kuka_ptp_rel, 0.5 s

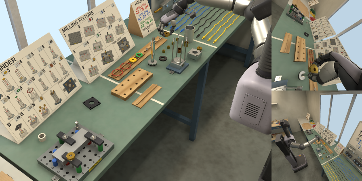R joints 126 56 57 78 -51 -60 -34, 571 -243 1057, 1 0 -100, 70 72 0, 22, tips 12 21 104, 20 55 105, 5 56 105, -8 36 47. Torso joints 752. Base. Camera -75 917 1819, 44 -62 -65, -82 -58 -1

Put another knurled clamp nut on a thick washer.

PTP_REL {A1 -9.07, A2 -7.90, A3 2.25, A4 2.10, A5 4.88, A6 4.80, A7 -10.98}
GRIP(7.0)
SET_thumb({thumb_x 0.5, thumb_y -3.3, thumb_z 2.0})
SET_index({index_x -0.1, index_y 1.2, index_z 0.4})
